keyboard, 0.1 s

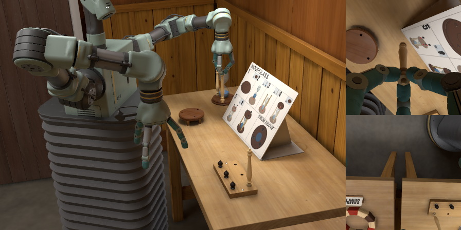R -82 590 1070, 0 100 0, 29 0 96, 142, tips 0 -82 147, 71 41 147, -71 41 147. L 184 661 1885, 0 100 0, 99 0 15, 9, tips 0 13 145, 11 -6 144, -11 -6 145. Base. Camera 1710, -2 42 91, 100 6 0

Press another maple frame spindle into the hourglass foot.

L> d8 f3 w22 z21
